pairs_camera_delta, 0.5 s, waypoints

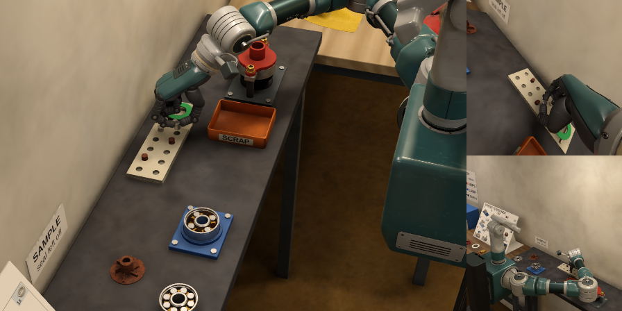R -111 -56 1522, -4 81 58, -99 7 -16, 2, tips 18 34 106, 19 57 108, 7 45 65, -10 42 58, -22 41 52. Camera 1025, 1 -74 -67

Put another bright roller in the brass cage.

position x=+19 y=+65 z=-99 rotation rx=+0.2 ry=+12.4 rz=+10.9 grip=-1 thumb thumb_x=+1 thumb_y=+3 thumb_z=-1 index index_x=+0 index_y=-3 index_z=-2 middle middle_x=+0 middle_y=+0 middle_z=-1 ring ring_x=+0 ring_y=+0 ring_z=+0 little little_x=+1 little_y=-1 little_z=+0
